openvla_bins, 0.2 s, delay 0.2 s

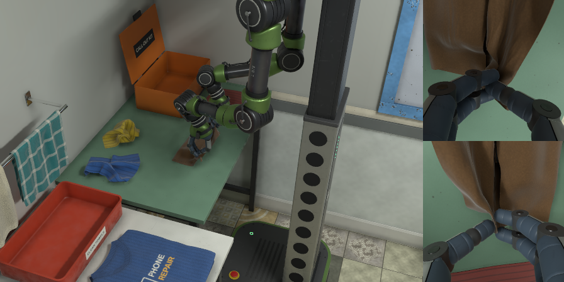R 19 -70 2309, -11 77 63, -93 -30 20, 0, tips 0 -7 142, 12 10 145, -12 9 145. L -52 48 2154, -11 77 63, 93 30 -20, 0, tips 0 0 140, 12 -2 144, -12 -3 144. Base. Camera 1401, 1 -80 -60

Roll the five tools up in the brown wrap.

121 126 130 128 128 129 1 128 128 128 128 128 128 128 128 128 121 126 130 129 128 128 0 128 128 128 128 128 128 128 128 128 128 128 128
